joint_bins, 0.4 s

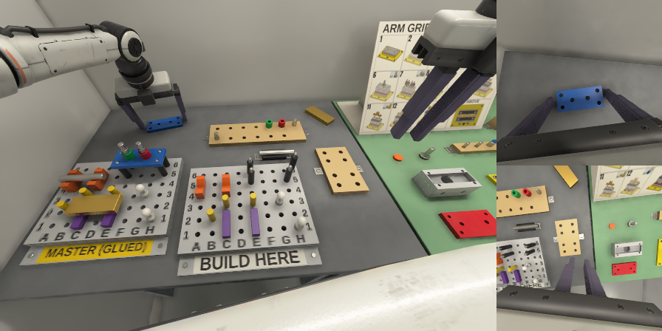R joints 114 76 -81 117 -69 115 -111, 335 -355 1033, 0 0 -100, -39 -92 0, 23. L joints 102 10 -121 44 109 -66 38, 694 159 869, 27 3 -96, 11 -99 0, 128. Torso joints 290. Base. Head -12 51. Camera 144 -16 1253, 61 -13 -78, -21 -98 0

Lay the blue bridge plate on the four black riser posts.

128 128 128 128 128 128 128 46 127 128 128 129 127 129 129 175 128 128 128 128 128 128
